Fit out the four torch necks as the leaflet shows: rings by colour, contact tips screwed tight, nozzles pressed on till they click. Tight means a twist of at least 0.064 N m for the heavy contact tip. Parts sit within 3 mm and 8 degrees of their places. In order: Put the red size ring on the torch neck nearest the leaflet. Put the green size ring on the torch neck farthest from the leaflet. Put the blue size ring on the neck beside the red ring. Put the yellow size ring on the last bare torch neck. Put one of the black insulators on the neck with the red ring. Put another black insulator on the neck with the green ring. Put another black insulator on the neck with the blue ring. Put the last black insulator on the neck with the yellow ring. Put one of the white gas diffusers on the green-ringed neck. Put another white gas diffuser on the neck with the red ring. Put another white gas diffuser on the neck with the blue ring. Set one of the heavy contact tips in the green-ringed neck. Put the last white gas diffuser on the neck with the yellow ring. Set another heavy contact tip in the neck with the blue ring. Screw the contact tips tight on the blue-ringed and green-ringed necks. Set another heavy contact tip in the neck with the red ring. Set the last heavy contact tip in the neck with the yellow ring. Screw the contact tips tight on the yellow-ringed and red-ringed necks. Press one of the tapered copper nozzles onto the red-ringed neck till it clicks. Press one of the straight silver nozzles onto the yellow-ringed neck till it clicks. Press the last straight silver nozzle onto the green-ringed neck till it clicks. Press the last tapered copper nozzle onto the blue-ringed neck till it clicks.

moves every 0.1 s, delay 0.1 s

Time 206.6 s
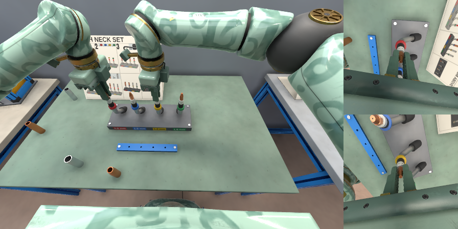C554 R488583329500600499516501599011e557525307 L443581330500600500518500598010e389548287

hold
R500499500500477500510 L500499499500477500510
R500499500500454500508 L500499499500453500509
R500499499500445500500 L500499499500444500500
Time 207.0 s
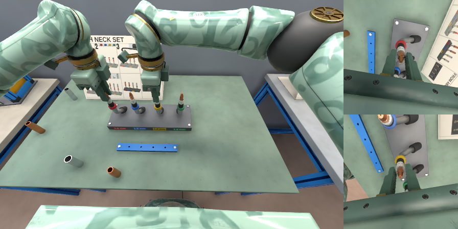C554 R488583329500600500494500600021e557524307 L444581330500600500495500600020e388547287

R500499499501444500500 L500500499500444500500
R500500499501444500500 L500500499500444500500
R500499499500444500500 L500499499500444500500
R500499500500444500500 L500499499501444500500
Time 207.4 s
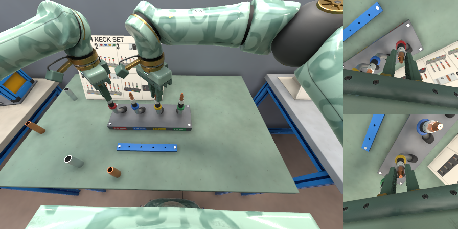C554 R488583329500600500422500563019e557521306 L444581329500600500422500563019e387540287

R500499500500444500500 L500499500501444500500
R500499499501444500500 L500499500500444500500
R500499499501447500500 L500499499500448500500
R501500499500467500500 L500499499500467500500
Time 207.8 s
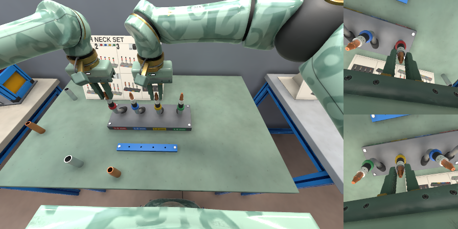C554 R488582329500600500401500484019e556519305 L444581329500600500401500485019e386535286

R500500500500491500481 L500499500500490500481
R500499500500513500500 L500500500500513500500
R500499500500528500500 L500500499500528500500
R500499500500534500500 L500500499500534500500
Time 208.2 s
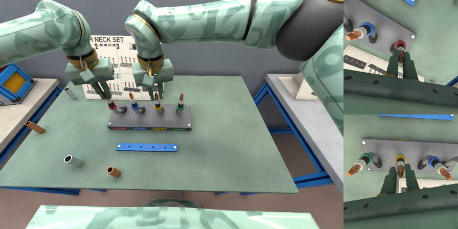C554 R488583329500600500402500479019e556518305 L443581329500600500402500480011e386533286

R500500499500532500500 L500500499500534500500
R500500499500520500500 L501500499500522500500
R500500499500508500500
hold
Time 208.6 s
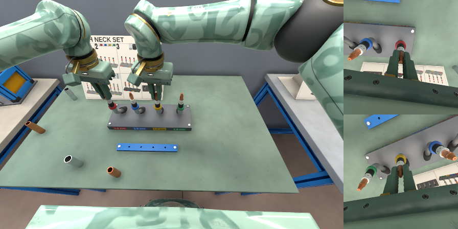C554 R488582329500600500401500517011e556519306 L443581329500600500402500518010e386536286

hold
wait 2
R500500499500514500500 L501500499500514500500
R500500499500526500500 L501500499500526500500
R500500499500520500500 L501500499500520500500
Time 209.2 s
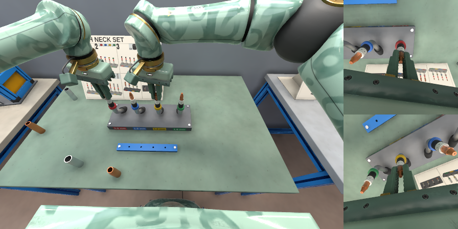C554 R488582329500600500405500531011e556519306 L443581329500600500405500531010e386537286

L501500499500508500500
hold
hold
L501500499500521500500
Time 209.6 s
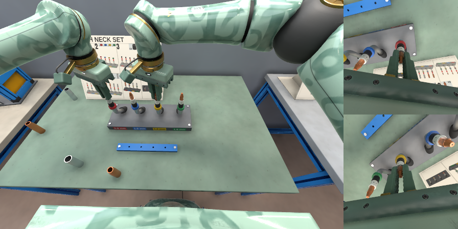C554 R488583329500600500409500542010e556519306 L443581329500600500410500543010e386538286

L501500499500542500500
L501500499500551500500
L501499499499549500500
L501499499499531500500
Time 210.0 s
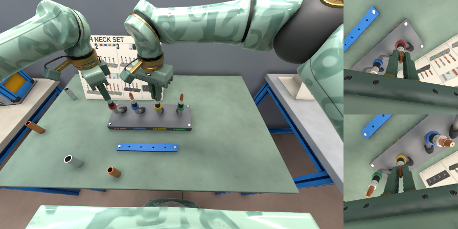C554 R488582329500600500409500542010e556519306 L443581330500600500448499585012e387541286

L501500499500512500500
hold
hold
R500500500500500500517 L501500499500499499516
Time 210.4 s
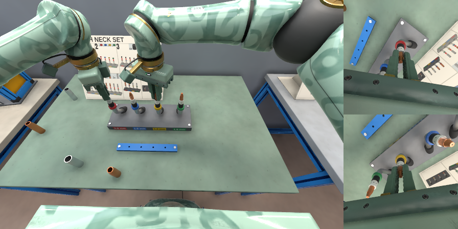C554 R488583329500600500409500542010e556519306 L443581330499600500465499594011e387543287

hold
L501499499500500500500
hold
R500498499
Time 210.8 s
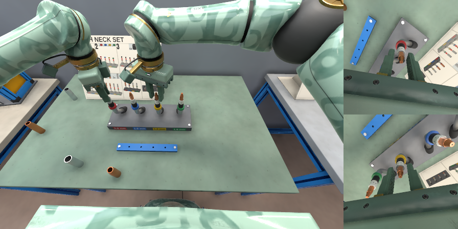C554 R488583329500600500409500542027e556520306 L444581329500600500465500594027e387544287

R500494499
R500489499
R501480499
R503471501500502500500 L500499500
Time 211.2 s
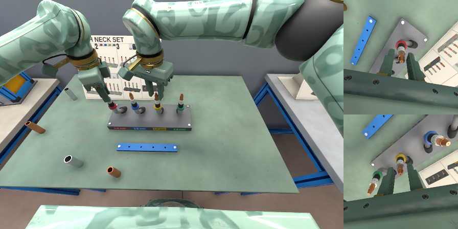C554 R488579329500600500409500542027e556518305 L444581329500600500465500594027e387543287

R513466507500511500500 L500494500
R525467513500521500500 L500488499
R536476519500530501500e527494499 L502479499
R543487523500536500500e531500500 L506471500
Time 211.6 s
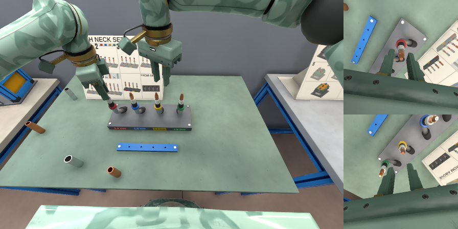C554 R496566333500600500420500560027e560511304 L444578329500600500465500594027e387542287

R547495525500539500500e530501498 L519468502500501500500e504486505
R547498525500539500516 L533469504500503500500e525478521
R546499525499539500500 L546478506499504501500
R547500527500539500500 L552489506499504501516
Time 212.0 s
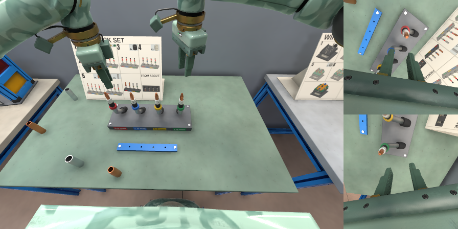C554 R515564344500600500466500594043e574512303 L454565331500600500468500595027e393533293

R547500526500539500500 L554497506500504500500
R546501524500539500500 L553501505501504499500
R546501525500539499500 L553505505501505499500
R546501526500539499500 L554508506501505500500
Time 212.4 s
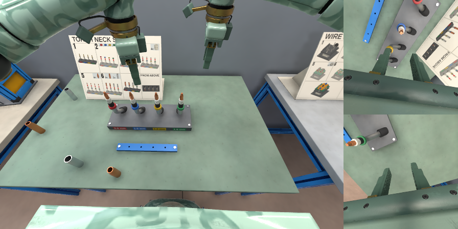C554 R535564356499600500524500597043e583514302 L477564333500600500473500596043e411529303

R546501526500539500500 L554509506501504500500
R544500524500538500500 L553509506501504499500
R535497519500530500500 L553509506501505499500
R524494513501521499500 L551508506501505499500
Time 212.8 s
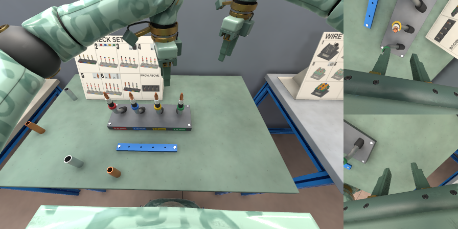C554 R554565367499600499573501569043e585516302 L499567336499600500480500598043e432531309

R513495507501511499500 L542503504501504499500
L530499503
L515498502501501499500
L504499501
